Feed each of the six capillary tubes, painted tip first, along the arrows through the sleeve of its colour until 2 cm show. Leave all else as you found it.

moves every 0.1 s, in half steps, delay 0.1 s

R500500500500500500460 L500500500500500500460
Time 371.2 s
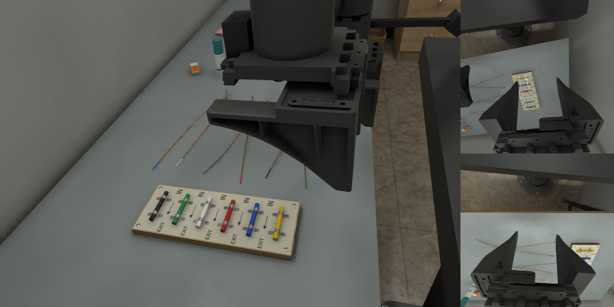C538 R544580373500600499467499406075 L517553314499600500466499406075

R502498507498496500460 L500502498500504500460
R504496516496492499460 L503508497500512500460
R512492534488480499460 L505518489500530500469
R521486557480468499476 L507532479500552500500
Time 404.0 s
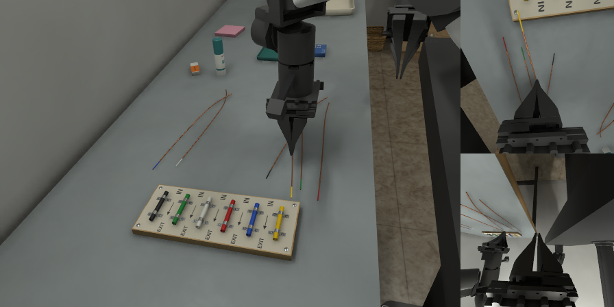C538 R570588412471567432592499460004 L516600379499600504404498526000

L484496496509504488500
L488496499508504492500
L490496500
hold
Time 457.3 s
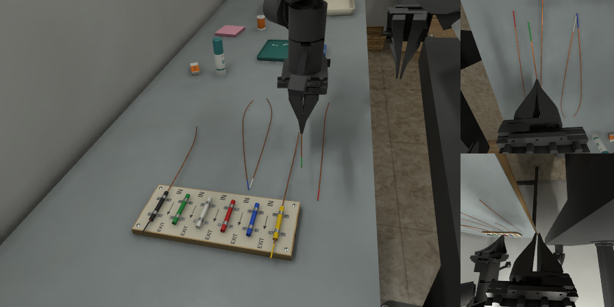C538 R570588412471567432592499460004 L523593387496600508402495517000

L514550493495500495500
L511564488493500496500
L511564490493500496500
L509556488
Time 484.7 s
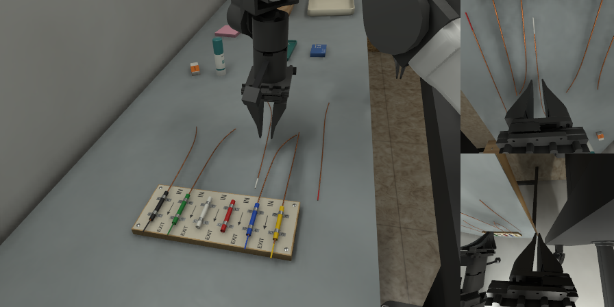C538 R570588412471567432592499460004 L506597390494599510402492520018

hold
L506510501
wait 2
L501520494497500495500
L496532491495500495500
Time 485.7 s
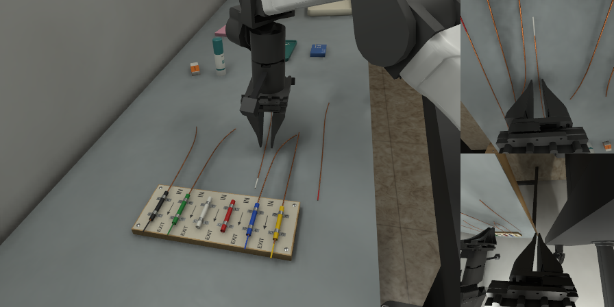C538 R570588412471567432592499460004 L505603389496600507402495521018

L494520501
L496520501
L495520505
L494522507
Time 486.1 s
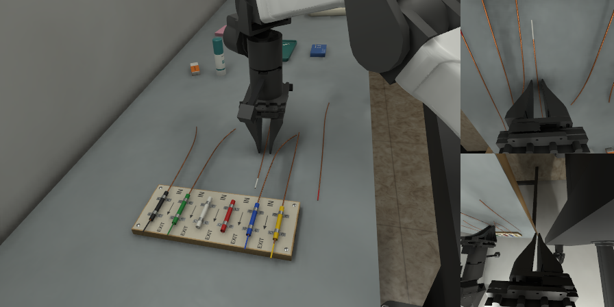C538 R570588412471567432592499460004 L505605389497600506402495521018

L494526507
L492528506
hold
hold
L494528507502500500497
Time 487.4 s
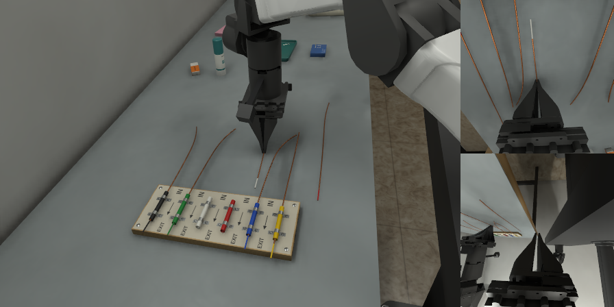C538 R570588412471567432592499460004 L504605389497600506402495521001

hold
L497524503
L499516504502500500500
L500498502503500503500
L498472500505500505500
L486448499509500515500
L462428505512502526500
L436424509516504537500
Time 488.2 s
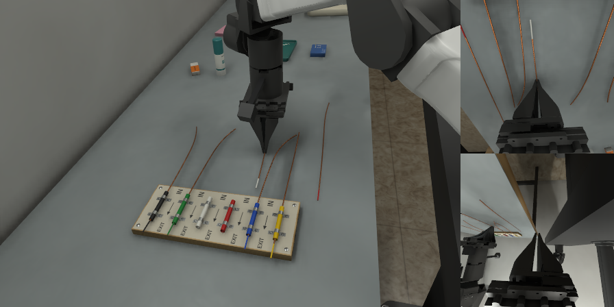C538 R570588412471567432592499460004 L504603388494600506402493521001

L413434512514504545500
L413454501511502540500
L434476492505500528500
L461494482501500515500
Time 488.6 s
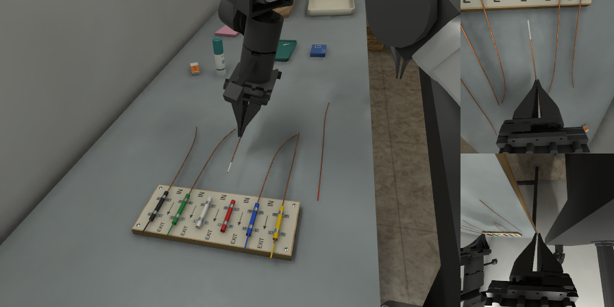C538 R570588412471567432592499460004 L492593389472595513407470522001

L481502479
L491502479
L492498482501500502500
L492494490
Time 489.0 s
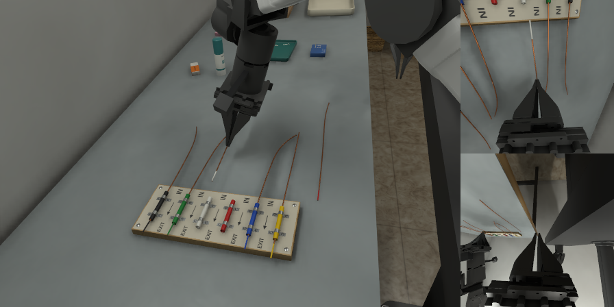C538 R570588412471567432592499460004 L488596385468594512409466522001

L493488494
L494486499503502503500
hold
L494484501
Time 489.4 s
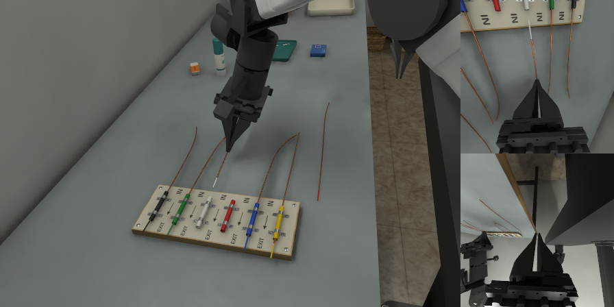C538 R570588412471567432592499460004 L487598384468594511409466522001

hold
hold
L495494497505496497500
L494500492508490494500
L492500492508490492500
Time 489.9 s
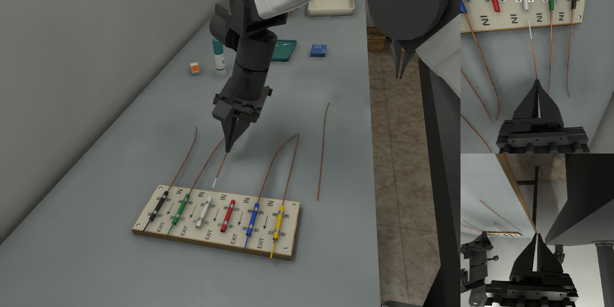C538 R570588412471567432592499460004 L487598383469594512408467521001

L492500492508492494500
L493498494505494495500
L495496497505496497500
hold
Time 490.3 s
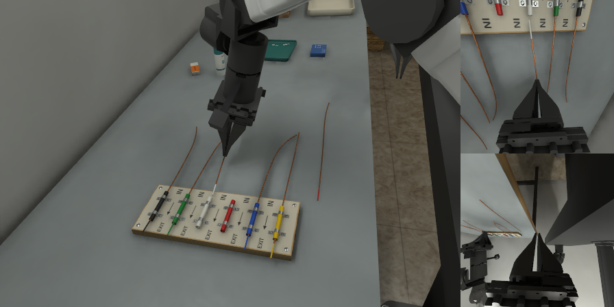C538 R570588412471567432592499460004 L486599382472595514406470516001

hold
L498496500502498499500
hold
hold
hold
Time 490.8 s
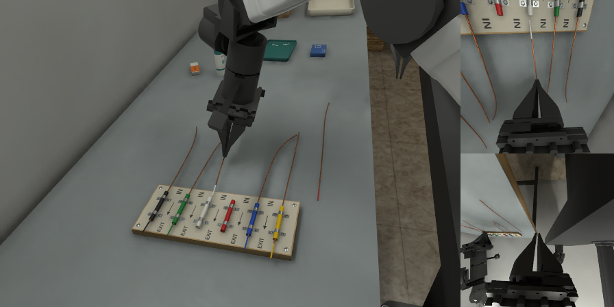C538 R570588412471567432592499460004 L486599382473595514406470516001

hold
L496496499502502500500
L494496499
L490496491500498500500
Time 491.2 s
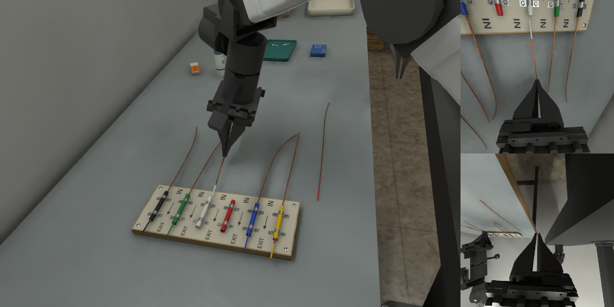C538 R570588412471567432592499460004 L486599382472595514406470516001

L489494487500490502500
L490492489501490502500
L491492494
L493494496502496500500
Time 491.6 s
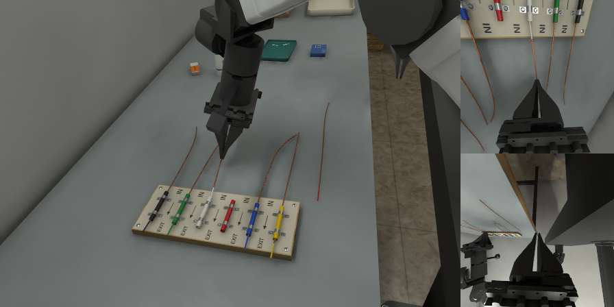C538 R570588412471567432592499460004 L484599380471595513406470513001

hold
hold
hold
L495494495501500502500
L495492488501502504500
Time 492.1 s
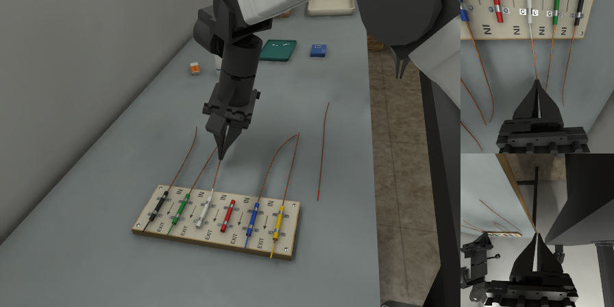C538 R570588412471567432592499460004 L484599380471595513405470512001

L497492477501508506500
L497488468500512508500
L495486460500514508500
L493488455500514508500
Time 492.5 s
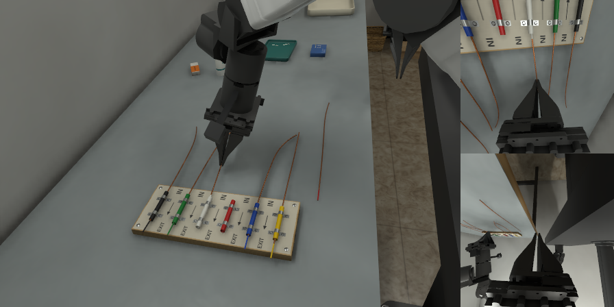C538 R570588412471567432592499460004 L484599376470594514407468518001

L489490452501510506500
L487492453
L486490457
L487488460503502503500
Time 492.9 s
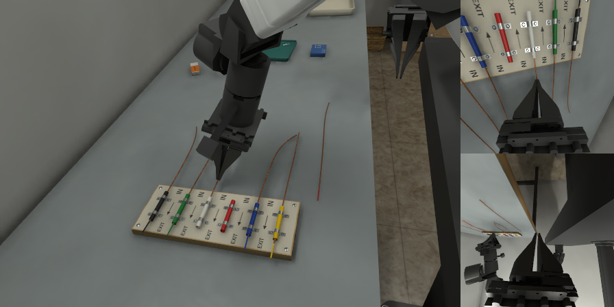C538 R570588412471567432592499460004 L483600367468594514409466523001

L488488464
L489490470
L491490479
hold
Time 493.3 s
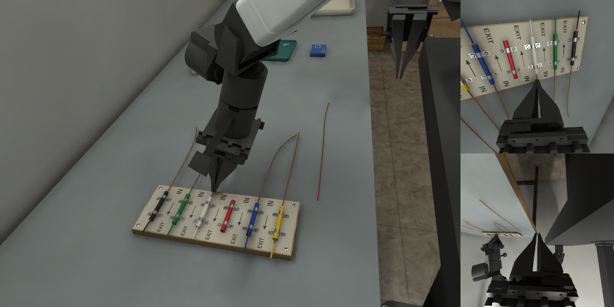C538 R570588412471567432592499460004 L481600360468594514409466524001

L497488497
hold
hold
L498490501503502503513
hold
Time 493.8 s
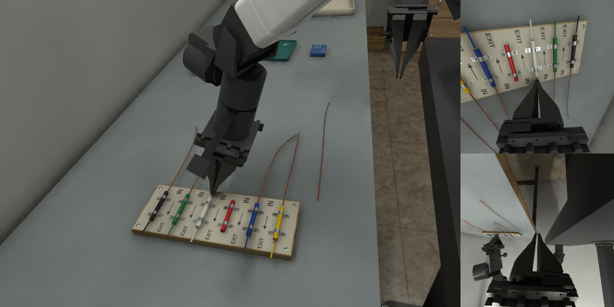C538 R570588412471567432592499460004 L481600359468594514409466524001

hold
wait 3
L503480505
L510472509504500501500
L525468514503500497500
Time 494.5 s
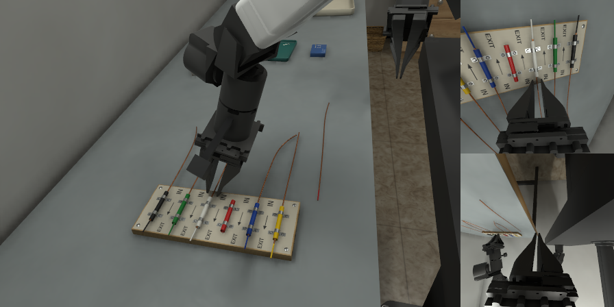C538 R570588412471567432592499460004 L481599359468594515410465524014

L548470530502500492504
L572478553503500488500
L590486569504500483500
L611494575501500478500
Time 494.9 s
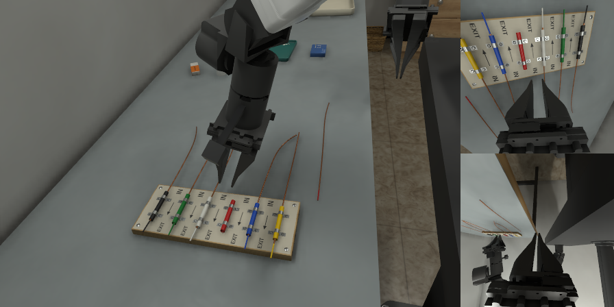C538 R570588412471567432592499460004 L489597363473595514408470524018

L625506570496500474500
L631516553490498473500
L632518541486498472500
L617516527485498478500
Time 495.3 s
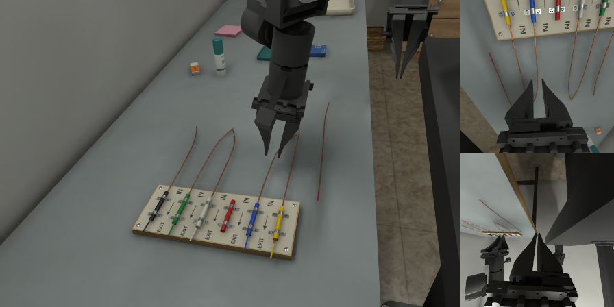C538 R570588412471567432592499460004 L511596376486598514404483524018

L596512519488498483500
L566516510490498489500
L542520506494500492500
L522520501
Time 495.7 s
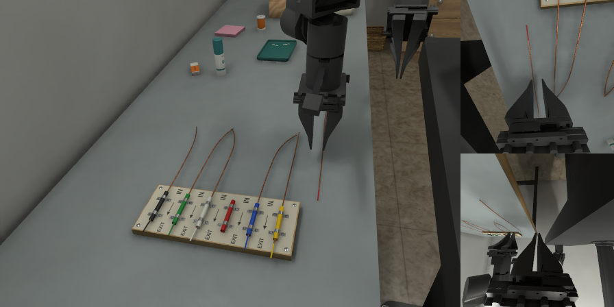C538 R570588412471567432592499460004 L528598380497600506403496523018

L511516498
hold
L507514496
hold
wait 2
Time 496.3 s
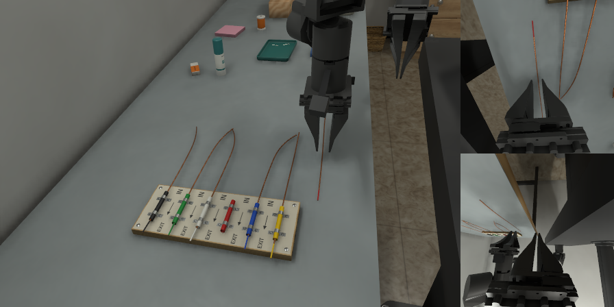C538 R570588412471567432592499460004 L531599380498600506403497524018

L503522495
L503532495498498500500
L505536495
L501534496498500501500
L503530497
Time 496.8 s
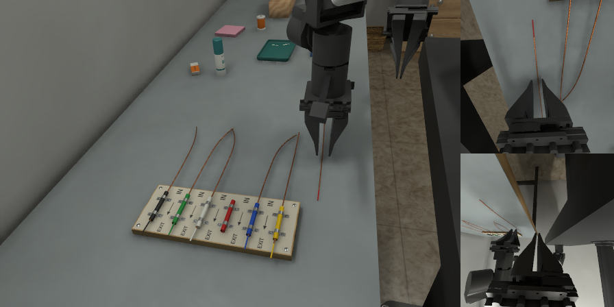C538 R570588412471567432592499460004 L531602380498600506403497524018

L503526497
L503526495496500499500
L503526495
L505528495
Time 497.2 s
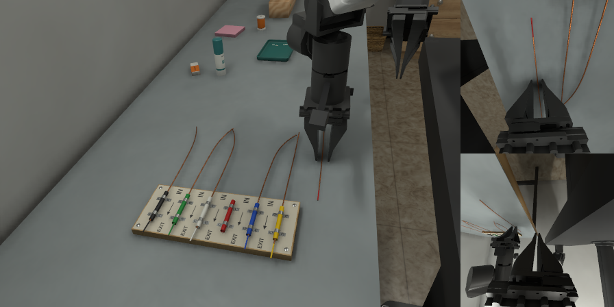C538 R570588412471567432592499460004 L531605380498600506403496524018

L505532495
L505536495
L505538495
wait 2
L505538495496500499497
hold
L505540495496500499497
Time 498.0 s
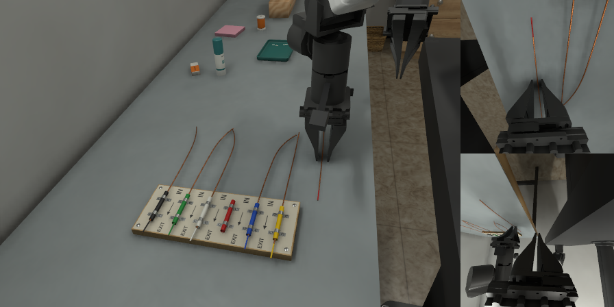C538 R570588412471567432592499460004 L531605380497600506403496524015

hold
L505538495496500499497
hold
L503540495496500499497
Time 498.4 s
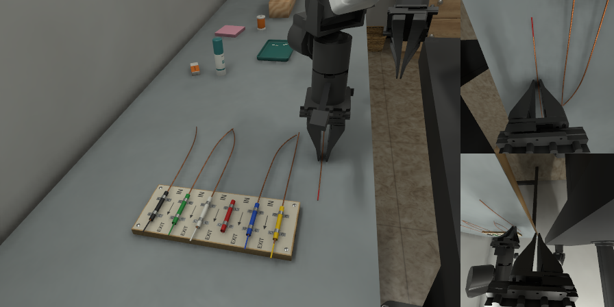C538 R570588412471567432592499460004 L531605380497600506403496524011

hold
L505538495496500499497
hold
L503534495
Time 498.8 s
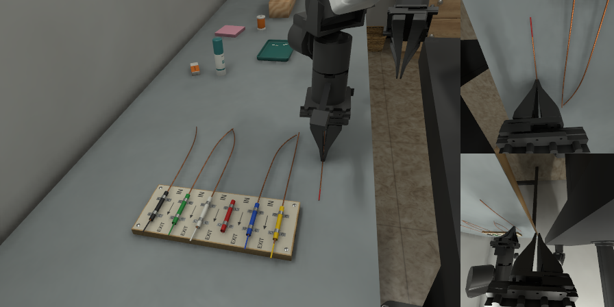C538 R570588412471567432592499460004 L531605380497600506403496524001

L503528495
L503510497498498500500
L498484500500498500500
L491458504502498500500
L478432513506498501500
L457424524511498507500
L435432531511500513500
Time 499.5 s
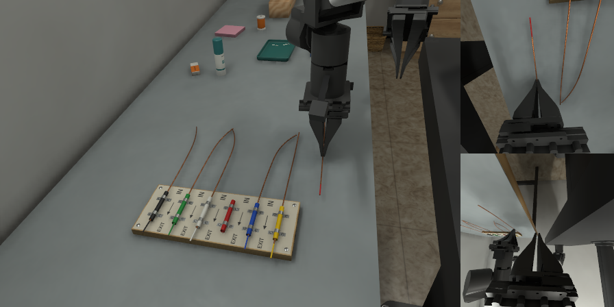C538 R570588412471567432592499460004 L529600380498600504403497523001

L411448534510502517500
L390468537507502522500
L385494525501502521500
L393514507493502519500
